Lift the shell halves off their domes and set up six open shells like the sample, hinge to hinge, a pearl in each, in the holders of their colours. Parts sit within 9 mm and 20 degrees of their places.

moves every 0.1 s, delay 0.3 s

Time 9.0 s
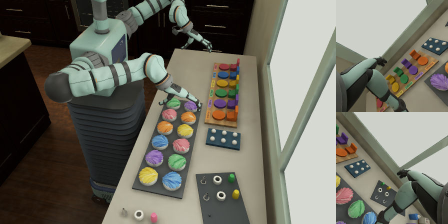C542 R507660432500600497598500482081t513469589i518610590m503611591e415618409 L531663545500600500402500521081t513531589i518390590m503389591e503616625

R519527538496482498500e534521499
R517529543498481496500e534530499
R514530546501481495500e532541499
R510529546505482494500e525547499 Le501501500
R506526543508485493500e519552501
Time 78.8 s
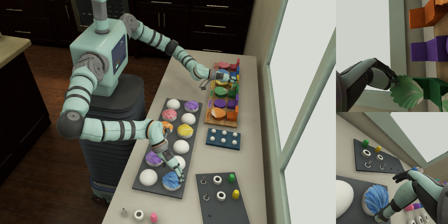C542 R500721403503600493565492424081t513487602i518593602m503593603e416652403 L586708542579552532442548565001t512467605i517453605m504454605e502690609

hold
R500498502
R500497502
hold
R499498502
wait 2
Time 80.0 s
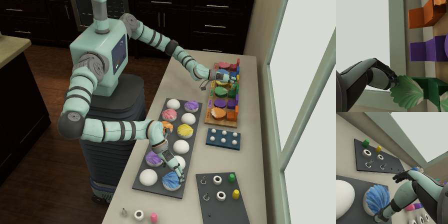C542 R500721404503600493565492424081t513487602i518593602m503593603e416653403 L586709542579552532442548565001t512467605i517453605m504454605e502691609

R499515501 L500507501499499501500t501494498i500503499
R499508501 L499503501
R499503501 L499501501500500500500
R499500501
hold
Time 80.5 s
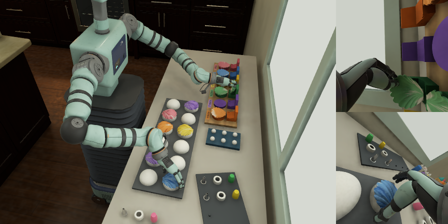C542 R500730403505600493565492424081t513487602i518593602m503593603e416659404 L586714542577553535439547563001t512467605i517453605m504454605e501692606

hold
Rt500505503i499496503m500495502 L499499501t500497500i500502500m500501500
R499499501t500511503i499491503m500489502 Lt500500501i500501500m500501500
Rt500512503i500489503m500489502 Lt500501500i500499500m500499500
Rt500509501i500491501m500489500 Lt500501499i500498499m500498499
Rt500499500i500491501m500489500 Lt500502499i500497500m500497500
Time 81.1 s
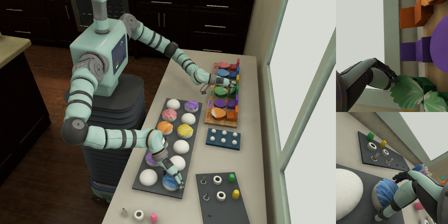C542 R500732403505600493565491425081t513488603i518591603m503590604e417660404 L586715542577554535438547563001t512467605i518453606m504453606e501692606

Rt500493498i500499500m500501500 Lt500503499i500497500m500497500
Rt500497499i500499500m500502500 L496497500t500509500i500492500m500492500
L492494498t500514500i500487500m500487500
Rt500506502i500493500m500495500 L491492497t500513500
Rm500494500 L491492498
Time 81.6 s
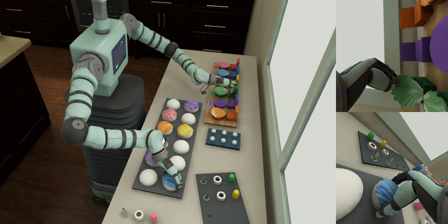C542 R500733403505600493565491425074t513492604i518579605m503579605e417660404 L586715542577554535438547563006t512469605i518450605m504451605e501692606

R499497501t500505502m500494500 L493494499
Rm500497500
hold
hold
hold
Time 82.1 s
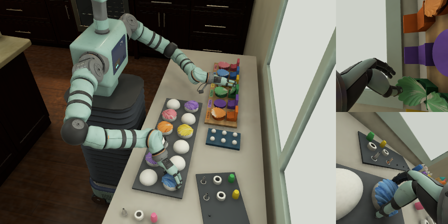C542 R500733403505600493565491425072t513492604i518577605m503577605e417660404 L582712541577554535438547563033t512483605i518438606m504438605e500693607

hold
hold
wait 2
R499497501 L499498501
R500494502 L497496500
R500486504501499500500 L493490498499501500500
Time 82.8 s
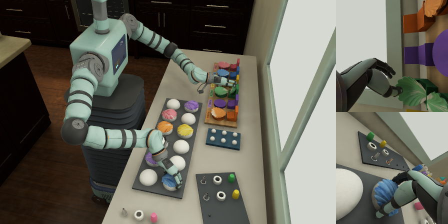C542 R500732403505600493565491425072t513492604i518577605m503577605e417660404 L582712541577554535438547563034t512484605i518437606m504438605e500693607

R501477508503498500500 L489484497497502501500
R506470521508496501500 L481479494492504504500
R511466534514493503500 L474476491486507506500
R513470542518490504500 L472477490482510507500
R515475547520489503500 L472481490481511507500e495499518
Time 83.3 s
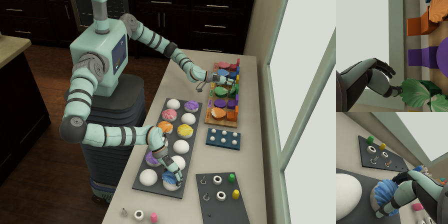C542 R500727405505600495566493425072t513492604i518577605m503576605e416656403 L580709539577555533439548563034t512484605i518437606m504438605e500693608

R516478549521489503500 L473483490480511508500
R517481550522488504500 L473485490479512509500
R517483551522488503500 L474486490479512508500
R517484551522488503500 L474488490479512508500
R517485552522488504500 L475488491479512509500
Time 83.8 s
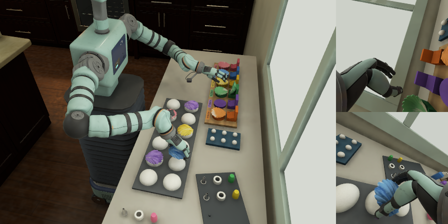C542 R508713428497596528578520440072t513492604i518577605m503576605e422652403 L564699532571571499442559556034t512484605i518437606m504438605e497694616

R517486552522488504500 L475488490479512509500
R518487552522489503500 L476490490479512508500e490506509
R518488553522489503500 L476491489478513508500
R517490553522488503500 L476490489478513509500
R516490552522489503500 L477490488479512509500
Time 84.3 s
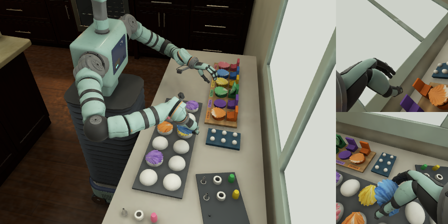C542 R517704457480576562586544473072t513492604i518577605m503576605e437660407 L550692525553572455443569544034t512484605i518437606m504438605e491697623

R516490550521490503500 L479492487480511508500
R514492546519490503500 L481492487481511507500
R511494538515492502500 L486493488485509505500
R508495527511495501500 L492494490489506504500
R504496515506497501500 L496496492494504503500
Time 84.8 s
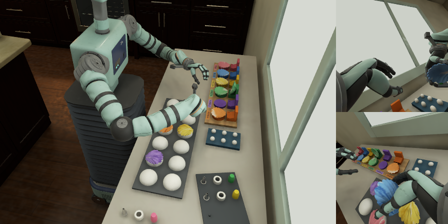C542 R527698487460543581584553513072t513492604i518577605m503576605e456673420 L536687517527553420439574528034t512484605i518437606m504438605e484703624

R500498505502499500500 L499497495
L500498497
hold
hold
hold
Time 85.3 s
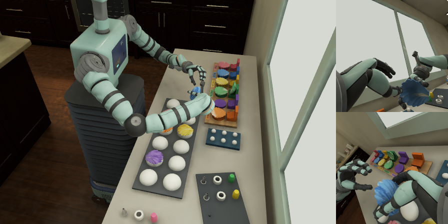C542 R531696499451528583580551530072t513492604i518577605m503576605e464678429 L532684511515540409436574522034t512484605i518437606m504438605e483707620

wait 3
R498499500
hold
hold
L499501497497500499500t500496500i500503500m500503500
L499504492494500497500t500494500i500506500m500505500
L499508486493501496500m500505500
R499498500 L499509483492501496500t500495500i500506500m500505500
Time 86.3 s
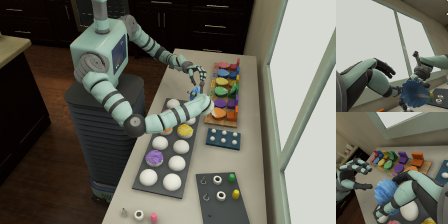C542 R531696499452528583581551530072t513492604i518577605m503576605e464678429 L533684511515540410436574522034t512484605i518437606m504438605e483706620

L499506487t500495500i500506500m500505500
L499503492498500499500i500506500m500505500
Lt500496500i500506500m500506500
Lt500495500i500506500m500506500
Lt500495500i500506500m500506500
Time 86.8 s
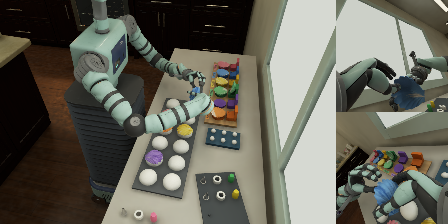C542 R531696499452528583581551530072t513492604i518577605m503576605e464678429 L533688504516528405440579514019t512477605i518445606m504445605e477714610

Lt500495500i500507500m500506500
Lt500495500i500506500m500506500
Lt500495500i500501499m500505500
Lt500498499i500504499m500501499
Lt501495498i499506498m500501498
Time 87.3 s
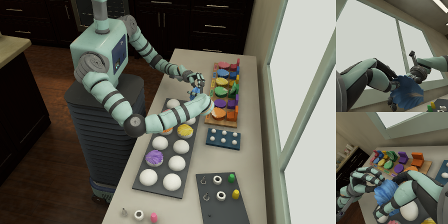C542 R531696499452528583581551530072t513492604i518577605m503576605e464678429 L533689503516527405441579513004t513470605i518453606m504453606e477714609

Rt501503501m501500500
Rt500501500i500499500m501500500 Li499505498
R500498500t500499500i500501500m500501500
Rt500499500i500502500m499502500
R499498500t500498499i500502500m499503500
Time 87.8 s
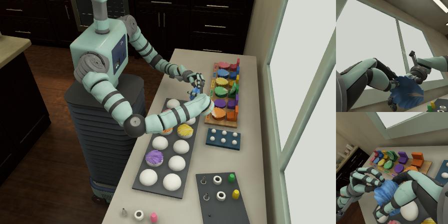C542 R531696499452528583581551530072t512492604i518577605m503576605e464678429 L533689503516528405441579513001t513469605i518456606m503455605e477714609

R499498499t500498499i500503500m500503500
R500498496t500495498i500506500m500507500 L499499503
R501496489498498497500t500491495i500513497m500514498 L502501512503498499500
R501496483496496493500t500494497 L507502523508495497500
R494499483493493488500t500498499i500506498 L516502535513492495500
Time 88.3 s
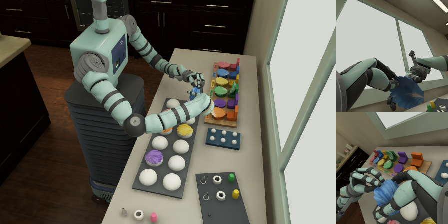C542 R531696498452528583581551530076t512491603i518580605m503579605e464678429 L533689503516528405441579513001t513469605i518456606m503455605e477714609

R485502487490491484500t500502501 L524502544518489493500
R480504490489490483500 L528502547520487492500
R478505492489489482500 L530502546521487492500
R477507493489489482500 L531503545521487493500e513468532
R476508494489490482500 L532503544521487493500
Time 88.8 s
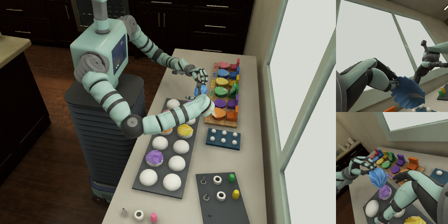C542 R529696490450545574585540533081t512485601i518592602m503592604e461676425 L540691518529543415444580522001t513469605i518457606m503455605e479708622

R475508495489489482500m501500500 L532503543521487493500
R475508496489489482500 L532504543521487493500t500495498i500503499m500501500
R474509496489489482500 L532505543521487492500
R474510496489489483500 L532505543521487492500
R474510497489490483500e476510494 L532506542521487492500
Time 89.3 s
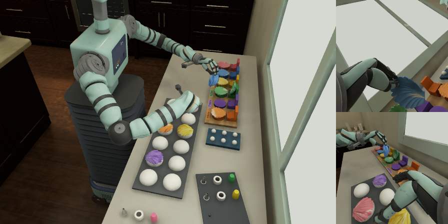C542 R516702486459575552588517545081t512486601i518592602m503593604e450678418 L559694544555565448448576540001t513469605i518456606m503455605e485692638

R473511498489490482500 L533506542521487492500
R473513497489489482500 L532508542521486493500
R473515497489489483500 L532510541521487493500e508495495
R475516498490490484500 L531513538520488493500e508500491
R477517499491491486500 L527515533517489493500e507506488
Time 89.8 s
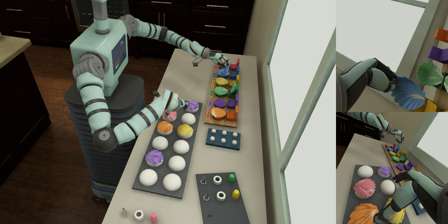C542 R503709483482595526580499560081t512486601i518592602m504593604e436682414 L579698569573568491447564556001t512469604i518456606m503455605e488683643

R484515499494494490500 L518516522512492496500e504509489
R492512500497497495500 L508514510506496498500e502510491
R496507500 L502509503
R498503500 L500504500
R499500500
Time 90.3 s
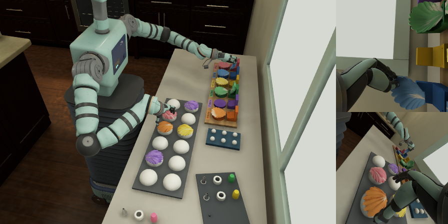C542 R492718481507599508567490574081t512486601i518592602m504593604e420687413 L595706590578555528442550564001t512469604i518456606m503455605e491684639

hold
L498499500
hold
hold
hold
hold
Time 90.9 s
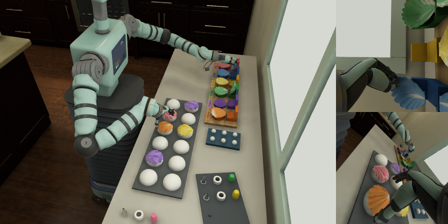C542 R491721481508599507566490574081t512486601i518592602m504593604e418689414 L596709591579554530441550564001t512469604i518456606m503455605e490686638

L499498499
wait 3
R499502500 L500501500502498497500
R500507500500500499500 L501504499503495494500
R500514500 L502509497503493491500
R500520499500499499500 L502511497503492490500
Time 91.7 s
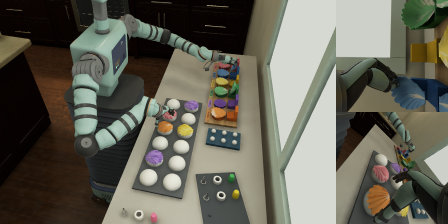C542 R491721481508599507566490574081t512486601i518592602m504593604e418689414 L596709590579554530441550564001t512469604i518456606m503455605e491686638

R500520499 L501511498503494493500
R499516500 L499508498502497496500
R499509501 L499504499
R499504500 L499501501
L499499501
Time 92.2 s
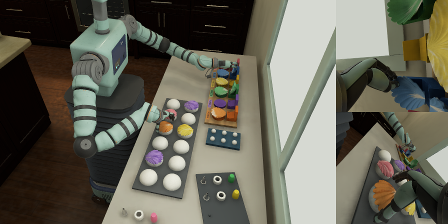C542 R492730481509599507565489575081t512486601i518592602m504593604e416693416 L598714590581541542441555560001t512469604i518456606m503455605e489696629

hold
hold
R499499501t501504502i500496502m500495501 L499499500t500498500i500501500
Rt500510503i500491503m500489502 L499500500t500501500i500501500m500501500
Rt500511503i500490503 Li500499500m500499500
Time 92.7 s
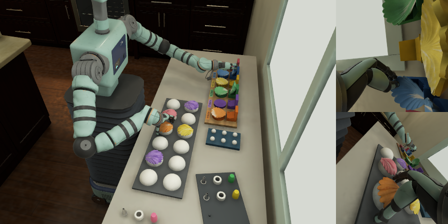C542 R492733481509599507565489575081t512486601i518592602m504593604e415695417 L598715590581540543442555560001t512469604i518456606m503455605e488698627

R499499500t500509502i500492502m500490501 Lt500502500i500499500m500498500
Ri500491500m500489500 Lt500502500i500497500m500497500
Rt500501500i500493500m499500500 Lt500503500i500497500m500497500
Rt500506501i499500500m500501500 L495496499t500508500i500487500m500491500
L491494497t501513500i500484500m500487500
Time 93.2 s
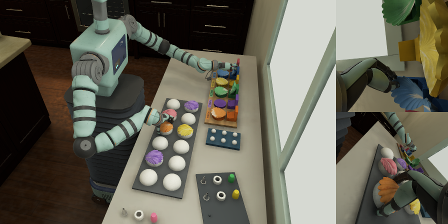C542 R491733481509599507565489575073t513496604i518582606m504581605e415695417 L598716589581540543442555560004t512471604i518455606m503453606e488698627

L490494495i500486499m500487500
Ri500498501m500499500 L491494495t501506500
R500497501t500504501 L493495497t500502500
R500494501 L495495498
R500486501501501501500 L493492497499500500500
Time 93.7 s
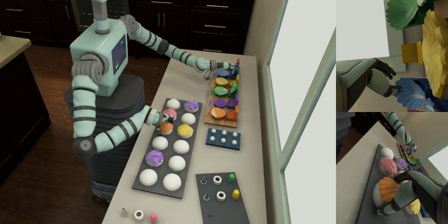C542 R491733481509599507565489575072t512497605i517582605m504582605e414695417 L595714588581540543442555560031t513483604i518439606m503439606e487699628

R500478503502502503500e509492496 L488487494498501502500
R502472507506504509500e519489495 L478480486495503506500
R505469511510507516500e528486495 L469476480493505510500
R507471514513509520500 L464477477491508514500
R508475515515510522500 L463477475490509516500e502485515
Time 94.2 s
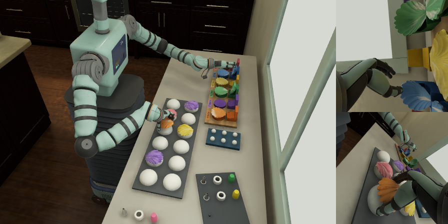C542 R492727482507599508567489574072t512497605i518583606m503582605e417693416 L591711586581542541441555559034t513484604i518437605m503437606e485699630

R508478516516511524500 L462478474489509517500e505484512
R508480517516511525500 L462478473488510518500
R508482518516511525500 L462479473488510518500
R507484518517512525500 L462479472487510519500
R507485518517513525500 L463480472487510519500
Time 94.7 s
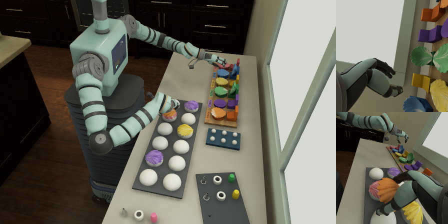C542 R495712491469587538582503558072t512497605i518583606m503582605e432686415 L569699571569570518435548559034t513484604i518437605m503437606e485692638

R507486518517512525500 L464481473488510519500
R506487518517512525500 L464481473488510519500
R506487519517512525500 L464481472487510519500
R505488519517512526500e504513510 L464482472487510519500
R505489519517512526500e501515510 L465483472487510519500
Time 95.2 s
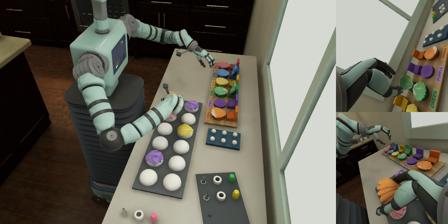C542 R499703502448548571585529544072t512497605i518582606m503582605e442685418 L548689555541591489431538562034t513484604i518437605m503437606e489686639

R504489519517512525500e499514510 L465484471487510519500
R504490519516512525500 L466485471487510519500
R503491518515512524500 L468486471488509518500
R502491518515511522500 L471488472489509517500
R502492514512509518500 L477491476491507514500
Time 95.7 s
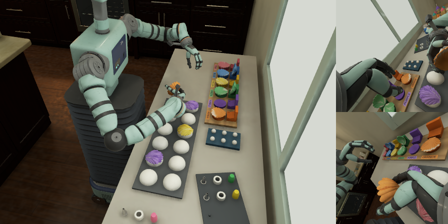C542 R503695513456495589573556539072t512497605i518582606m503582605e444692423 L527681538503593463432529567034t513484604i518437605m503437606e495682635

R501494510508506513500 L484495480493505510500
R500497506504503507500 L492497487496503505500
R499498502502502502500 L497499494
L499500498499500500500
hold
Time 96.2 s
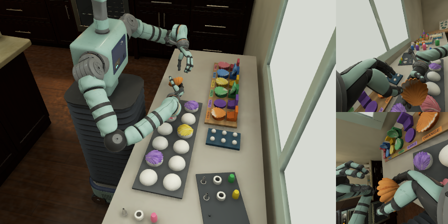C542 R505691521478463590558570543072t512497605i518582606m503582605e442697427 L514677525475583451435523572034t513484604i518437605m503437606e499684627

hold
L497502499499498499500t500496500i500502500m500504499
L495507498497496497500t500494500i500504500m500506499
L493512496496494495500i500504500
L492514494496493495500t500495500i500504500m500505500
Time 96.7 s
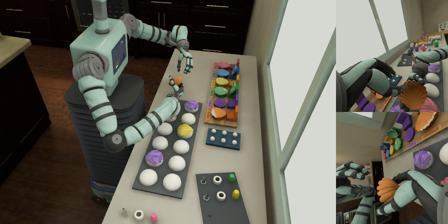C542 R505690521479462590558570543072t512497605i518582606m503582605e442697427 L514677524474583450435523572034t513484604i518437605m503437606e499685625

L493510495497496497500t500496500i500504500m500504500
L496505497t500496500i500504500m500504500
L499502498500499499500t500496500i500504500m500504500
Lt500496500i500504500m500504500
L499499501500500500500t500496500i500504500m500504500
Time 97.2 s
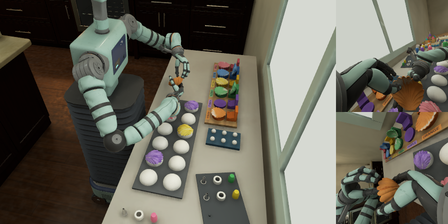C542 R505690521479462590558570543072t512497605i518582606m503582605e442697427 L511683521485581443430532564020t513476605i518443605m503445605e493694624

L498498501t500496500i500504500m500504500
Lt500495500i500505500m500504500
Lt500495500i500505500m500504500
L499499500t500495500i500505500m500505500
Lt500495500i500505500m500505500
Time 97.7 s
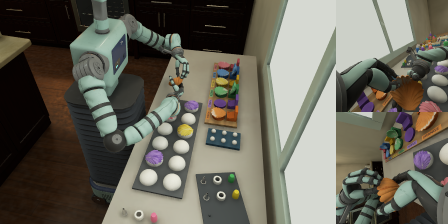C542 R505690521479462590558570543072t512497605i518582606m503582605e442697427 L511684521485581443430533564008t513471605i518449605m503451605e493695623

Rt500502500i501498500 Lt499500500i500505500m500499500
Rt500501500i500499500m500499500 Lt500496498i499502499m500501499
R500499500t500499500i500501500m500501500 Lt500494497m500502498
Rt500498500i500502500m500502500 Lt500494498
Rt500498500i500502500m500503500 Li500502499
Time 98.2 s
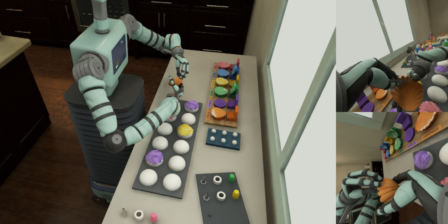C542 R505691521479462590558570543072t512497605i518583605m503582605e442697427 L511684521485581443430533564002t513468605i518454606m503453606e493695623

R499499499t500498500i500502500m500503500 L499498501
R500500496499499500500t501495499i500505499m500506500 L499498502
R502502488498498497500t501493497i500506497m500508498 L501497503499499500500
R504503480495497493500t501494497 L505496504499496499500
R506502473489494487500 L515496502498492498500
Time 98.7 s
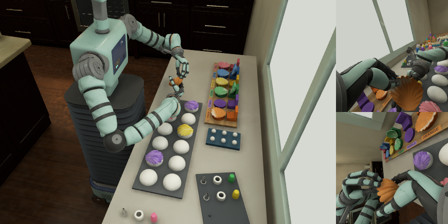C542 R506691521479462590558570543079t512494604i518586605m503585605e442697427 L511684521485581443430532564001t513467605i518453605m503454605e493695623

R508500470483491480500t500497499 L525497498497488497500
R509498472480490476500 L530499496496486497500e497513484
R507496476479489476500 L531500494496486497500e496514481
R505495479479489476500 L532500494496486496500e497513479
R505495480480489476500 L532500493496486496500
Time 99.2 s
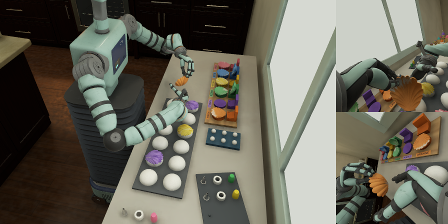C542 R508693509465483592567564537081t513487602i518588604m503592604e443692423 L518683521494579439424536554001t513467605i518453605m503454605e492697622

R504497481480489476500 L532502492496485496500
R504497482479489476500 L533502492496485496500
R503498483479489476500 L533503492496485496500
R503500484480489476500 L533504492496485496500
R502502485480489476500 L533506491496485496500
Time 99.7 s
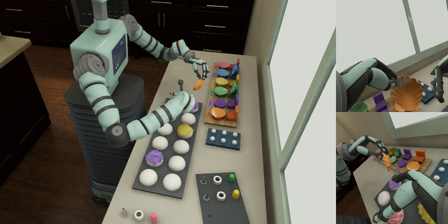C542 R512694495452544576586539532081t513486602i518588604m503592604e448680418 L539684516518573434415545527001t513467605i518453605m503454605e490703611

R501503485480489476500 L533507491496485496500
R501506485480489476500 L533509491496486496500e499501473
R501510486480489476500e491507498 L532512490496486496500e504496478
R501516487480490476500e488514500 L531516490497486496500e509490483
R500523488481491478500 L531521492497486497500e512487486
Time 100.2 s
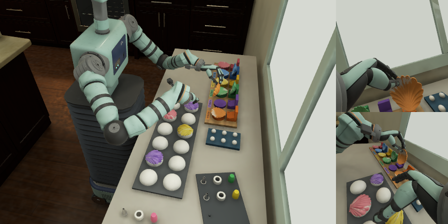C542 R514697484471587540590511541081t513486602i518589604m503592604e448674415 L559688511540567437414551500001t513467605i518453605m503454605e488707596

R500534490485492483500 L524528494497489497500e511488490
R500540494490494488500 L516532496498493498500e507492494
R499532498494497494500 L508525499499496499500e503497495
R499521500 L502516501
R499511501 L499508501
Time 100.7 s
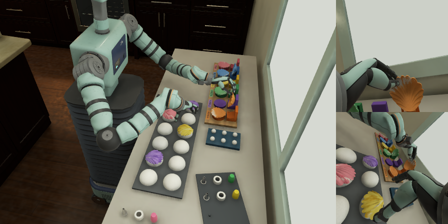C542 R516712476504600506582493556081t513486602i518589604m503592604e440682415 L576701506557561444420555477001t513467605i518453605m503454605e493703588

R499504502500501499500 L499502501
hold
R499498501500500500500
hold
hold
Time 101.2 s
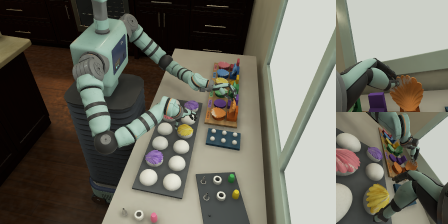C542 R516721475508600503582492557081t513486602i518589604m503592604e436689418 L577708506559560446420555475001t513467605i518453605m503454605e493703586

hold
hold
L499498502
R499498502 L499498503t501496499i500504499m501501500
hold
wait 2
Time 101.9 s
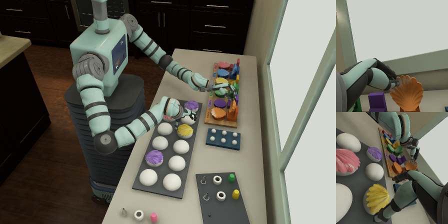C542 R516721475508600503582492557081t513486602i518589604m503592604e436689418 L577708506558560446420555475001t513467605i518453605m503454605e493703586

R499502501 L499501501500501499500
R499507501 L500504501500501498500
R499514501501500499500 L501507501500501497500
R499520500 L500510501499501497500
R499519500i500502499 L499510501500501498500
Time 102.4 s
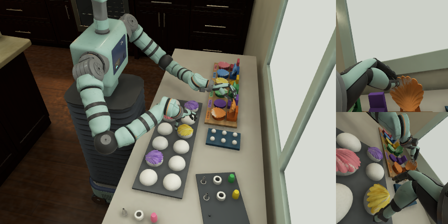C542 R516722475508600503582492557081t513486602i518590604m503592604e436689418 L577708506559560445421556476001t513467605i518454606m504453606e493703587

R499515501 L499507501
R499510501 L499504501
R499504501500500500500
hold
hold
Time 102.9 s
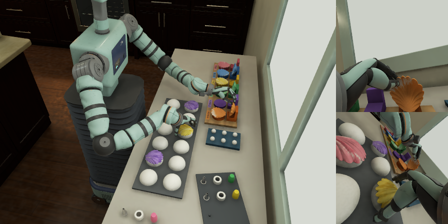C542 R516732475508600504581491557081t513486602i518589604m503592604e433694420 L578714506560558444422559477001t513467605i518454606m504453606e491704587

R499499501t500502501i500496501m500498501 L500500501t501497499i499502499
R499500501t500508503i500491501m500492502 Lt500499500i500501500m500501500
Rt500512503i500488501m500489502 L499500501t500501500i500499500m500499500
Rm500490501 Lt500502500m500499500
R500498501t500507501i500501500m500489500 Lt500502500i500498500m500498500
